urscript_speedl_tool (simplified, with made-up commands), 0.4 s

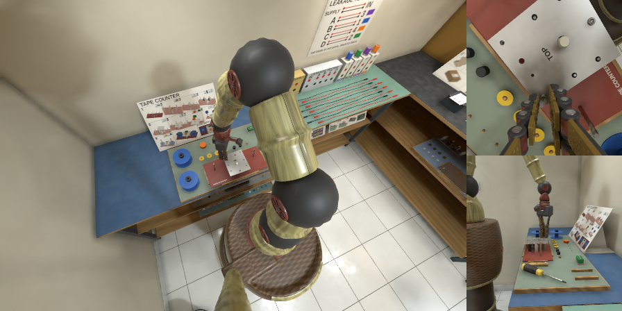R -47 827 463, 0 100 0, -20 0 -98, 14. Camera 1728, 0 87 49, 100 0 0

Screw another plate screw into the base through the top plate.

speedl(in_tool([0.001, 0.010, 0.001, 0.00, 0.00, -2.26]), a=5)
rq_move(228)
